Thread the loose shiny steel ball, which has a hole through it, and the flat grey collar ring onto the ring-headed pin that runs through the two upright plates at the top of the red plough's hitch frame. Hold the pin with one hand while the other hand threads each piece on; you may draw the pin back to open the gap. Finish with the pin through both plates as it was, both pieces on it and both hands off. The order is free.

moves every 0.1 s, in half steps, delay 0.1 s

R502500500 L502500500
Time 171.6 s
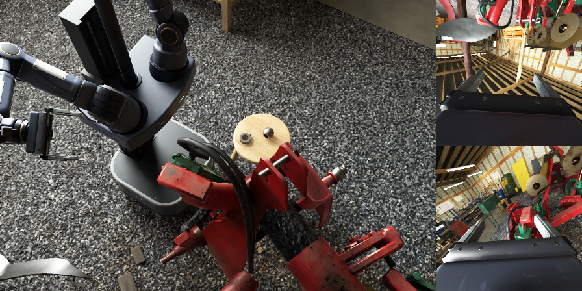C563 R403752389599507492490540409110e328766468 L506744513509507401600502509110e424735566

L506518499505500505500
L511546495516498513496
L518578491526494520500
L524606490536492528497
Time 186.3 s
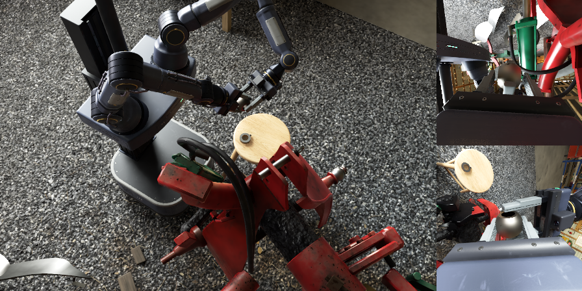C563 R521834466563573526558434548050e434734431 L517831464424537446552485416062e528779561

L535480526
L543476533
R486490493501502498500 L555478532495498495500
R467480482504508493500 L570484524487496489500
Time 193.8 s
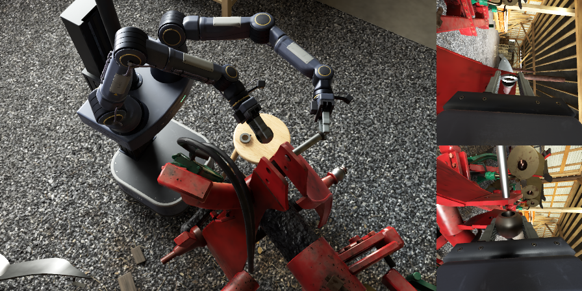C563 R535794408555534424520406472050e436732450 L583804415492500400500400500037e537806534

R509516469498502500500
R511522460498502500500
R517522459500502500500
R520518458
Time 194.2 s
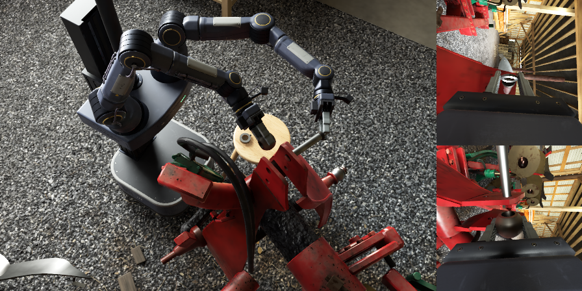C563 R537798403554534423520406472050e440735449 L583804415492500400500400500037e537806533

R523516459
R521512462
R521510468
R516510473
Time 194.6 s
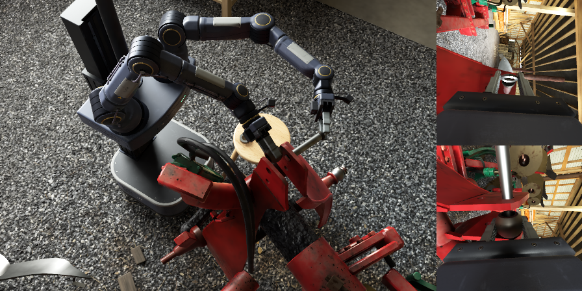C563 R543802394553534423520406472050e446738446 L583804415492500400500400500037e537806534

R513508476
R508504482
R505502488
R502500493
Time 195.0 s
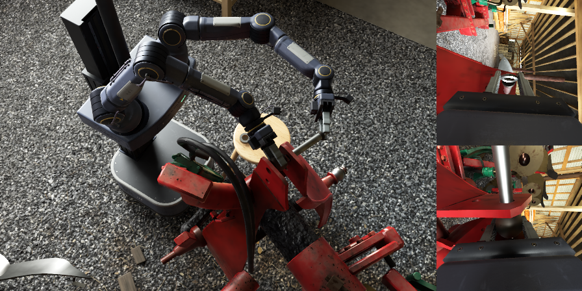C563 R546804389553535423520406472050e449741445 L583804415492500400500400500037e537806534

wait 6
R496498501
hold
hold
R496496501
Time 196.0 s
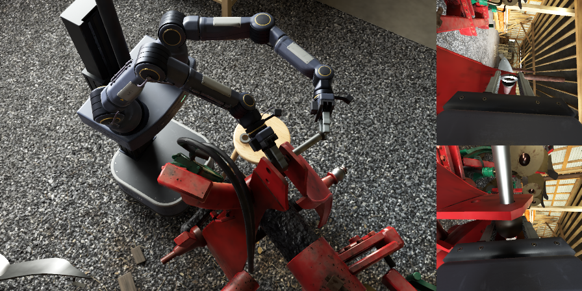C563 R547805388553534423520406472050e450742444 L583804415492500400500400500037e537806534

L496496499
L493496498
L488496495
L486498493
L486498493
L486498493
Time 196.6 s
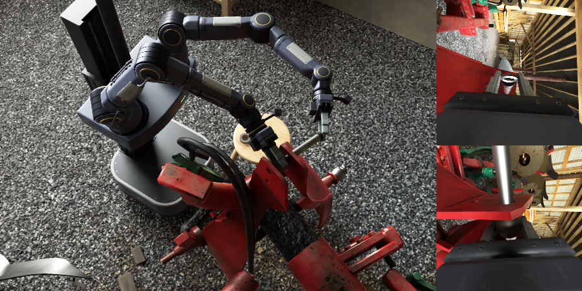C563 R547805388553534423520406472050e450741444 L582804414492500400500400500037e537806534

L486498493
L488496493
L488496493
L486498493
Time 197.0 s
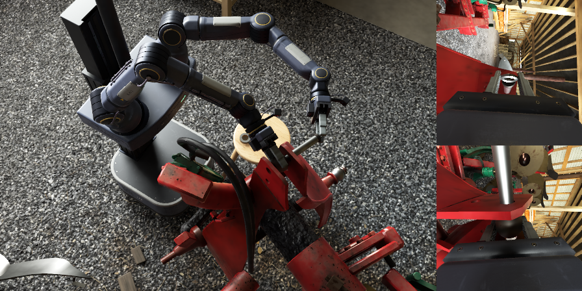C563 R547805388553534423520406472050e450741444 L580804413492500400500400500037e537806534

L486498493
L488498495
L488498493
L486498493
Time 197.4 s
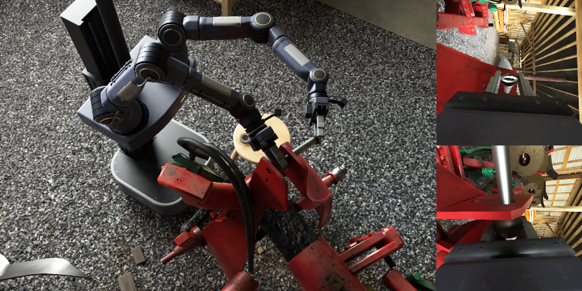C563 R547805388553534423520406472050e450741444 L578804411492500400500400500037e537806534

L486498493
L488498495
L488498493
L486498493
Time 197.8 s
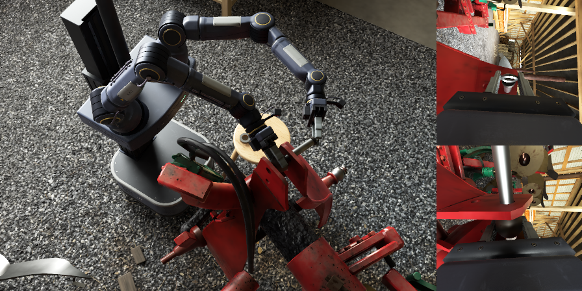C563 R547805388553534423520406472050e450741444 L576804410492499400500400501037e537806534

L486498493
L488498493
L488498493
hold
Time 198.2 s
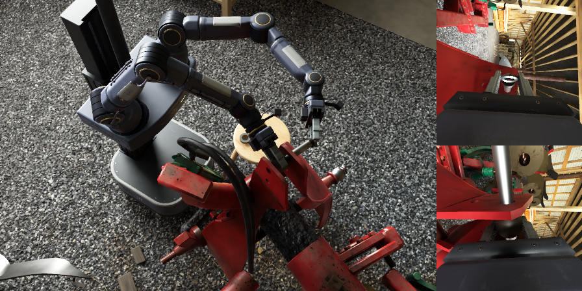C563 R547805388553534423520406472050e450741444 L574804409492499400500400501037e537806534

L494498500
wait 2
L496498499
hold
L493498498
L488498495
L486498493500500500500
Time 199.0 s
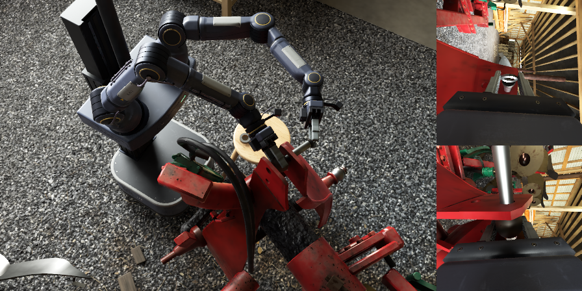C563 R547805388553534423520406472050e450741444 L574804408492499400500400501037e537806534

L488498495
L488498495
L488498495
L488498493
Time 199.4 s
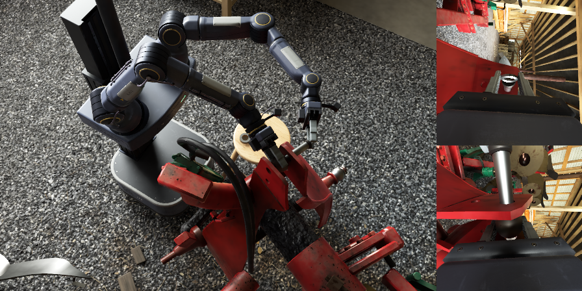C563 R547804388553534423520406472050e450741444 L572804407492499400501400501037e537806534

L488498493
L488498493
L488498495e501510496
L488498493
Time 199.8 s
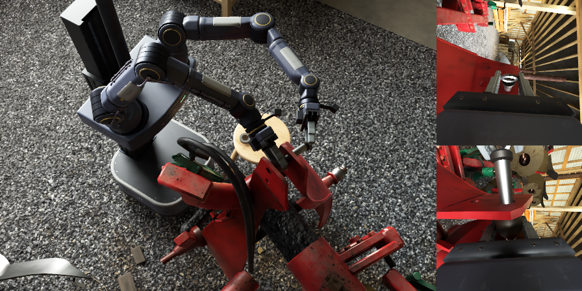C563 R547805388553534423520406472050e450741444 L570804406492499400500400501037e537806533

L488498495
hold
hold
L496498499
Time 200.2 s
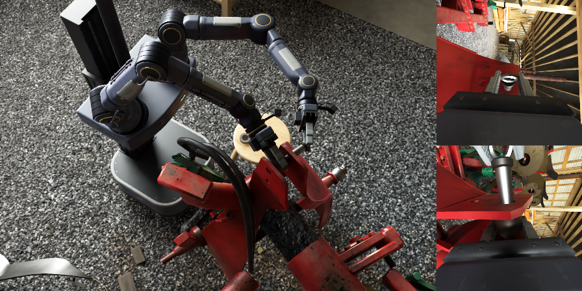C563 R547805388553534423520406472050e451741444 L569804405492499400500400501037e537807533

hold
R496498501500500500516 L496498499500500500519
hold
hold
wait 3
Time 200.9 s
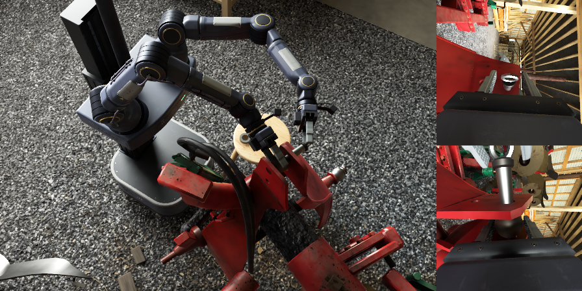C563 R547804388553534423520406472066e451740444 L568803405492499400500400501056e537807533

hold
R491496506 L500498508
R485492516 L500498516
R480486528e483494515 L499498531
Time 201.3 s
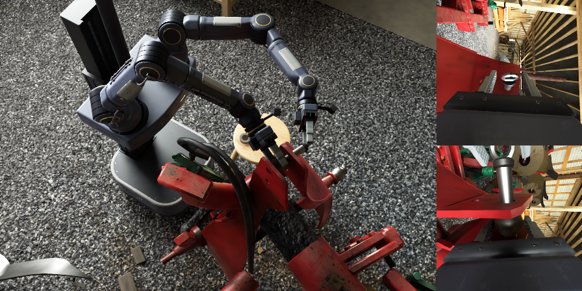C563 R546804389553534423520406472066e450740445 L569804406492499400501400501056e537807534

R473484533 L498498542
R467478541 L503498553
R464476546 L500500560
R467482543 L496524567505500505500
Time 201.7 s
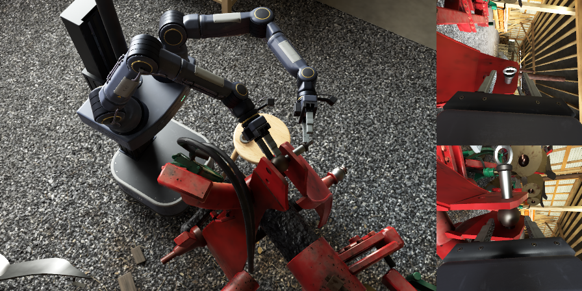C563 R541800397553534423520406472066e445737448 L570804415492499400501400501056e537807541

R477490532502500501503 L490548568511500512500
R481494530503498505500 L485578565515500519500
R481498532506494509500 L480594559520500524504
R482500533509492510500 L477604555523500525500
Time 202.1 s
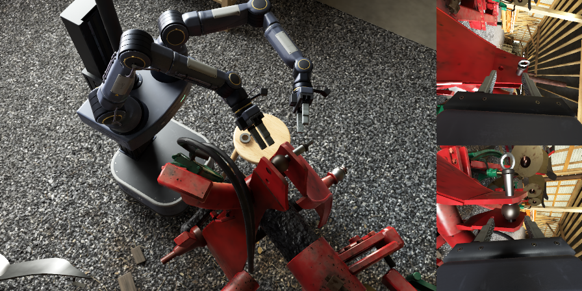C563 R536799405553537424523407471066e439734449 L568817430492507401511401492056e535808555

R482504533511490510503 L476604553523500525506
R486508534511490512500 L476606553523498527500
R488510534511488512500 L476606553526496529503
R489510532511488512500 L476608553526494529500
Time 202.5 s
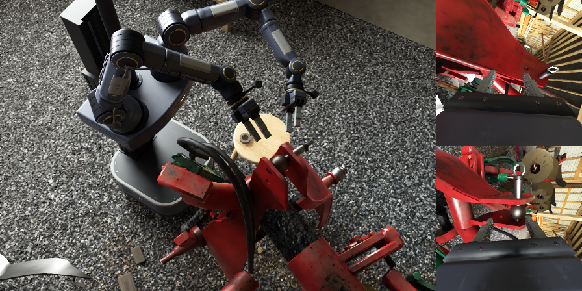C563 R533800412555547431533412466071e434731447 L563839442491522403531408476065e532808565

R489510530511488510500 L476606551525494527500
R493510529511488510500 L474606554527492526500
R493512529511488510503 L473606556527490526505e495498512
R494514526511486510500 L473604558527490526500e494502510
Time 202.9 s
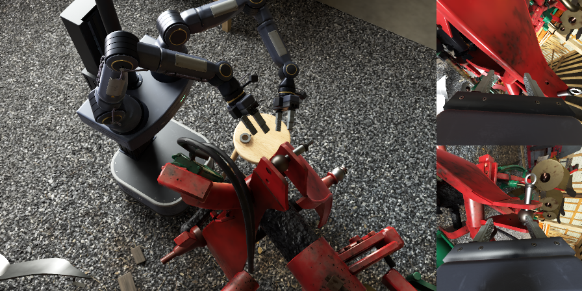C563 R532802419557556440543418463071e431730444 L558862453490538408550422462070e531807569

R494516526511486510505 L473604558527490526500e498502507
R495516528511486510500 L469604559527488526500
R497516528511486510500 L470602561529486524505
R497518528510486508500 L470600563529484524500
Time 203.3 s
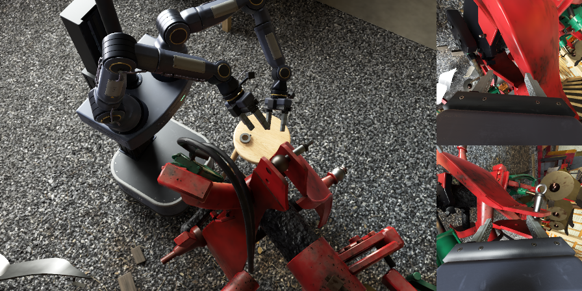C563 R531806425558565451552424462076e430729442 L552885466488553416568442454075e530808571

R499518529510486508500 L470598563529484524500
R499518529510486508500 L468598563528482522500
R499518529512486507503e501510489 L468598563530480519503
R499520529512486507500 L464596563529480518500
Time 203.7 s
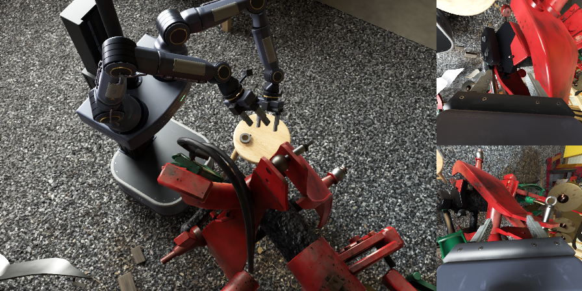C563 R531810431558572462561430462076e430729439 L546907480488567427582464454078e530809570

R499522531512484507500 L463598565529480518500
R499522531510484508500 L463596567529478516500
R498524532510486508500 L463598565529476516500
R496522532512486507500 L460596562528476512500
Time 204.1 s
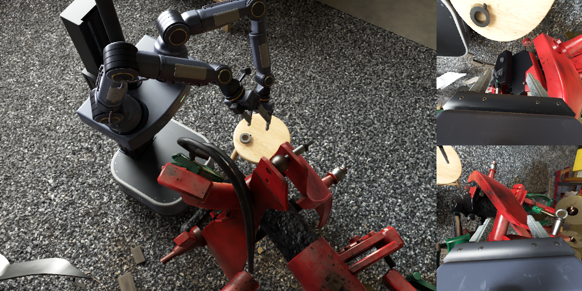C563 R532815438558578475569437464079e431731436 L539928494489579440592485463078e531814568

R493520531512486507500 L459596558525478510500
R491518529512486507500 L459600551523480509500
R490516527512486507500 L463602542522480507500
R491514521510490506500 L473584523516486504500
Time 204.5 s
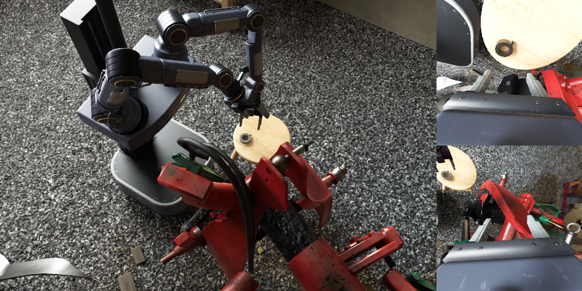C563 R531820445555583487576444466079e433733432 L530950505491588454597498477078e531824564

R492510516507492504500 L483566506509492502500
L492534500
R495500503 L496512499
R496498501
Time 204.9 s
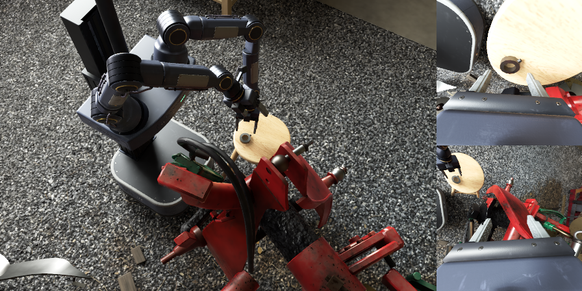C563 R530822447553585493579448468079e433734430 L527962507492590458598500482078e529835560

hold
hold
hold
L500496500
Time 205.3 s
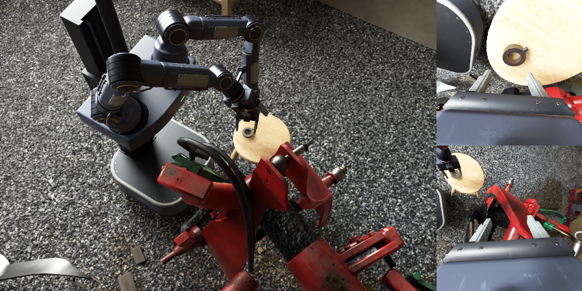C563 R530822448553585494579448468079e433734430 L527962507492591458598500482078e529836560

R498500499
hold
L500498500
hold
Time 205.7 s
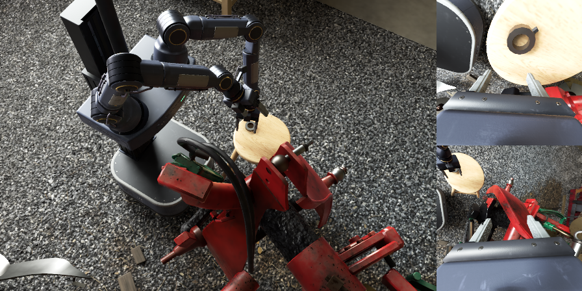C563 R530822448553585493579448467079e434734430 L528962507492591458598500482078e529835560

hold
L506500517
L515502537
L524504556
L526504562
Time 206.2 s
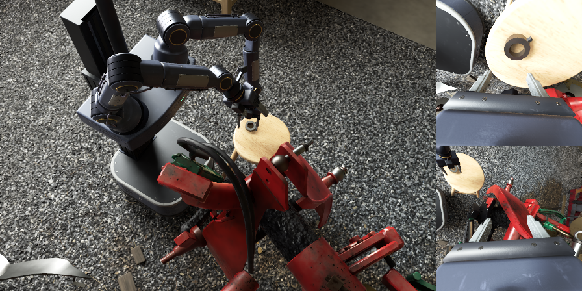C563 R530822448553585493579448468079e434734430 L530962512492590458598500482078e529835562

L525504560
L520504547
L513502526501500498500
hold
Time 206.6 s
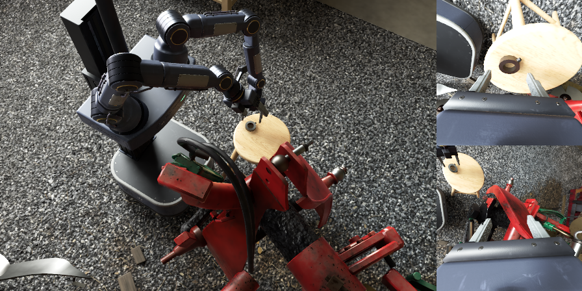C563 R530822448553585493579448468079e434734430 L535963524492591458598500482078e526835568

hold
L496506493500494500500
L495516487500488500500
L494524485500486500500
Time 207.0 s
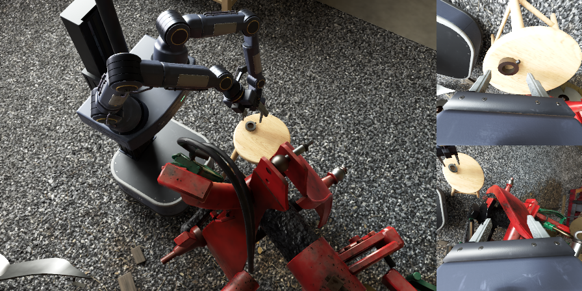C563 R530822448553585493579448467079e434734430 L535965523494591458599500485078e526836568

L494526485500486500500
L497526486
L497524488
L498520492500498500500
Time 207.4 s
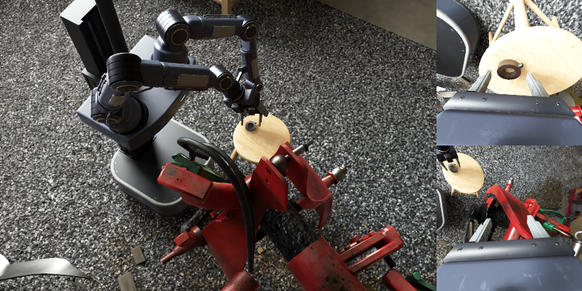C563 R530822448553585493579448468079e434734430 L534970520497591458600500492078e524842567

L497514495500498500460
L497506497500500500460
L500500498500500500460
hold
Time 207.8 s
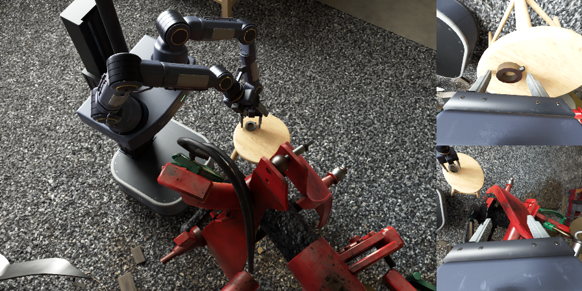C563 R530822448553585493579448468079e434734430 L534973519497591458600500493071e523845565

L498498500500500500460
L498498500500502500490
L500498500500500500490
L500498500500500498490
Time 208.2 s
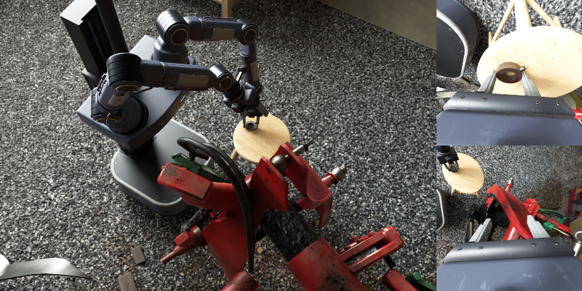C563 R530822448553585493579448468079e434734430 L534973519496591458600501493054e523845565

hold
hold
hold
hold
L499472496500502500500
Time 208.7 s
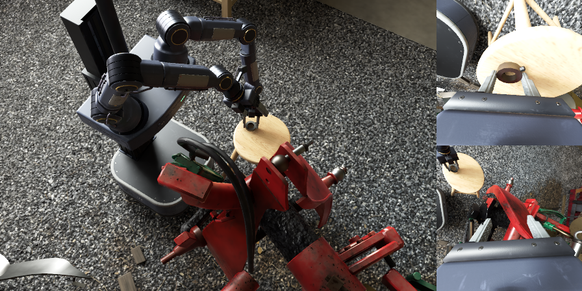C563 R530822448553585493579448467079e434734430 L534973519497591458600500493054e523846565

L502444491498508499500
L509416479490520494500
L514400466485532491500e518430522
L519396454481542488500
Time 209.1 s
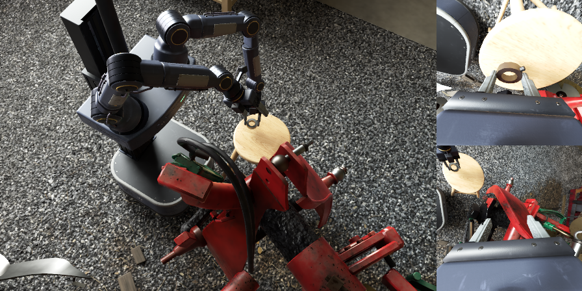C563 R530822448553585493579448468079e434734430 L536960516495589454598497483054e526837568

L521400443476550487500
L520408441473550484500
L518412440473550482500
L517416442473546482500
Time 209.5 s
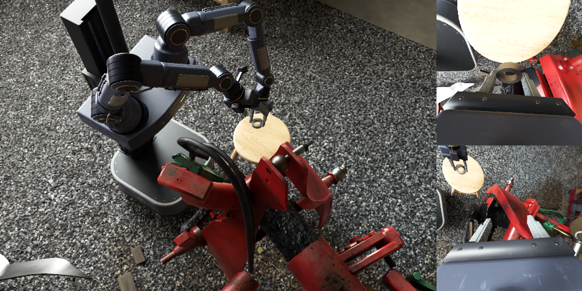C563 R530822447553585493579448467079e433734430 L540940505486581443585481452054e529824570

L516414440472546480500
L514410439470546479500
L510408440470546479500
L510404440470544479500
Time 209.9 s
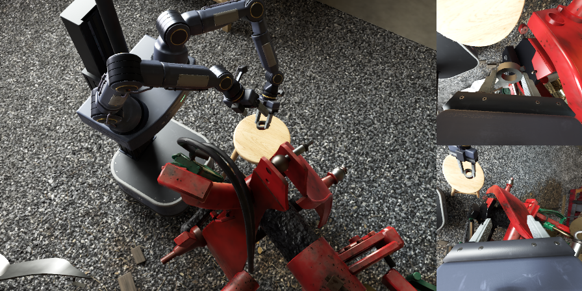C563 R530822448553585493579448467079e433734430 L544922492476571434560458432054e529819570

L508400440469544477500
L504400443469542475500
L503396444467542475500e501488498
L501392444467540475500
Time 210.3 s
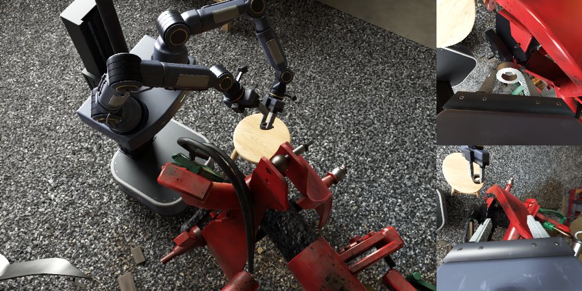C563 R530822448553585493579448467079e433734430 L546901480465561429528434430054e531814569

L499390445467538473500
L497392447465538474500
L495388448464538472500
L491390449464536472500
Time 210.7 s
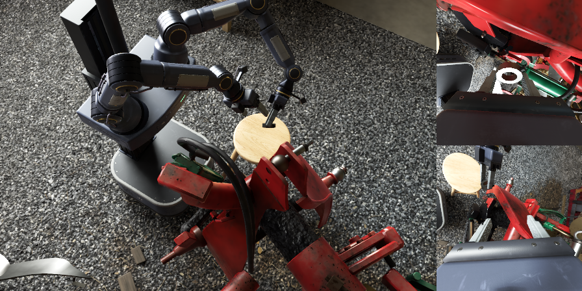C563 R530822448553585493579448468079e433734430 L546878468455551426494416446054e532810567

L489388449462534472500
L488392451462532472500e507496480
L485390448462532470500e508500475
L481398447462530470500e511500468
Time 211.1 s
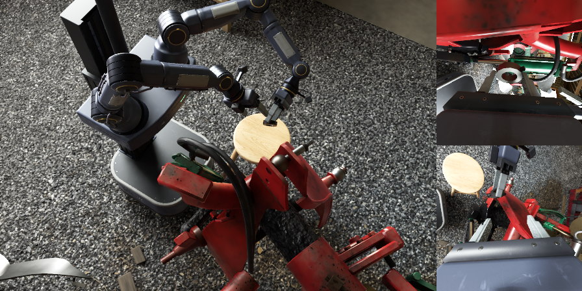C563 R530822448553585493579448467079e433734430 L544855458446541426465410475054e533807563

L477410448463528474500e508498467
L474438455473520482500
L474464461483512488500
L482484478490504494500
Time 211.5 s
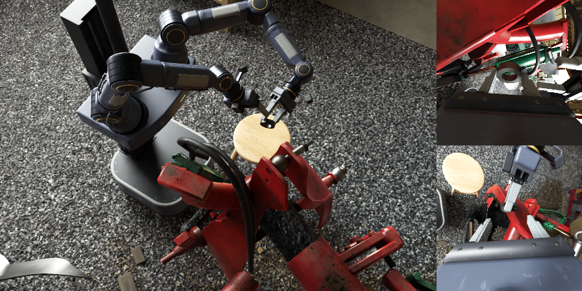C563 R530822448553585493579448468079e434733430 L540839448440534428448415503054e535806557

L492494492
hold
hold
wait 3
L496500501
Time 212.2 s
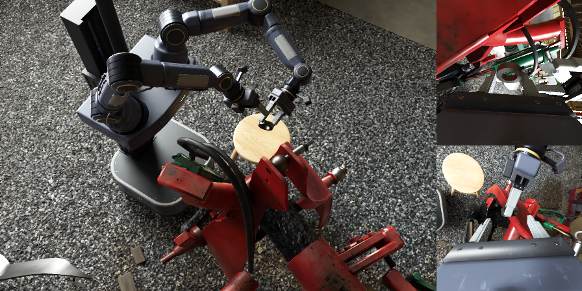C563 R530822448553585493579448467079e434733430 L539838446440533428447416506054e535806555

hold
hold
hold
R506512499
R514528499
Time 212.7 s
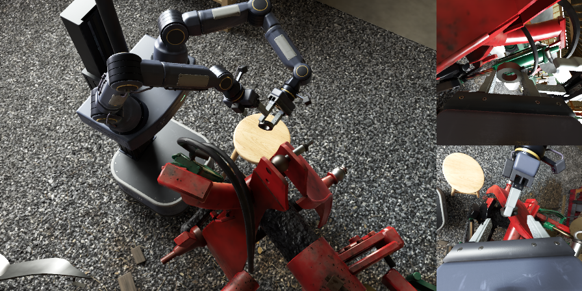C563 R530822448553585493579448467079e434733430 L538839446440533428447416506054e535806555

R524542496
R528548495502498500500
R530550495
R526544496
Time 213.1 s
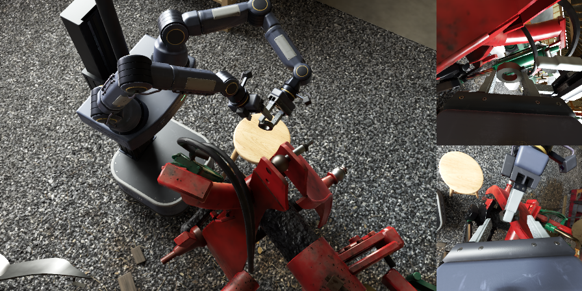C563 R535830447553585494579448468079e441737430 L538839446440533428447416506054e535806555

R522536497
R514524499
R508516498
R504510499
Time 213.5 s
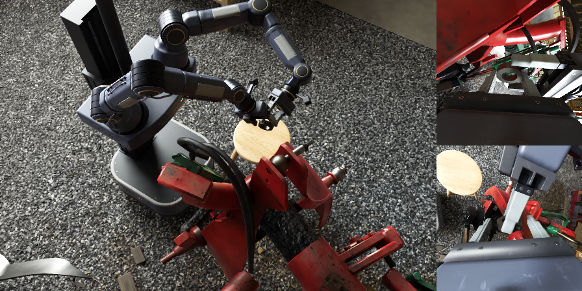C563 R540838446553585495579448468079e448742431 L538839446440533428447416506054e535806555

hold
hold
R498498499500500500460
R498498499500500500460
R496498501500500500460
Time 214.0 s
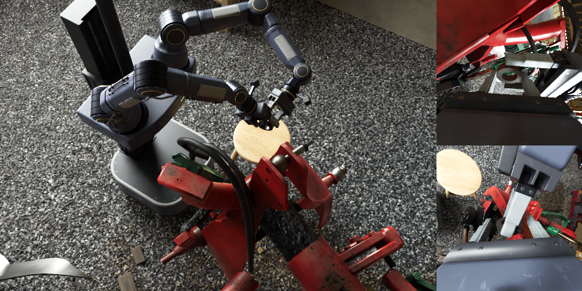C563 R541840446553585495579448468079e450743431 L538839446440533428447416506054e535806555

R496498501
R496498501500500498460
R498498499500500498490
R498498499500500500490
